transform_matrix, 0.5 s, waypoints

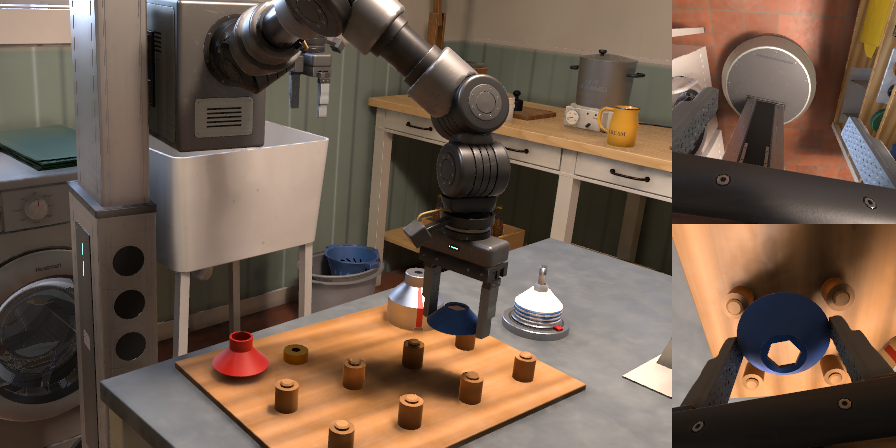R 130 -760 105, 0 0 -100, -24 97 0, 77. L 316 -17 263, 0 0 -100, 0 -100 0, 110. Base. Camera -537 -1473 536, 52 80 -30, 85 -53 6
right matrix: -0.971 -0.240 -0.001 0.130 -0.240 0.971 -0.004 -0.760 0.002 -0.004 -1.000 0.105; gripper: 0.077
left matrix: 1.000 0.000 0.000 0.316 0.000 -1.000 0.001 -0.017 0.000 -0.001 -1.000 0.263; gripper: 0.110
base: 0.000 0.000 0.000

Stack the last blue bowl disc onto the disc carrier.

right matrix: -0.994 -0.106 -0.002 0.330 -0.106 0.994 -0.003 -0.695 0.003 -0.003 -1.000 0.134; gripper: 0.071
left matrix: 1.000 0.000 0.000 0.316 0.000 -1.000 0.000 -0.017 0.000 0.000 -1.000 0.263
